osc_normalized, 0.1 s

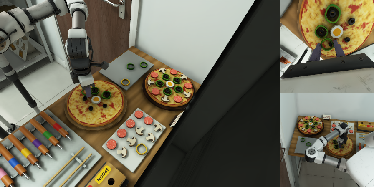R 570 -129 73, 0 0 -100, 37 -93 -1, 41. Base. Camera 669 -612 674, 17 59 -79, 98 -14 11

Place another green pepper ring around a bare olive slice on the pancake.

[-0.024, -0.030, -0.007, -0.001, 0.000, -0.012, 0.27, 0.000, 0.000, 0.000]
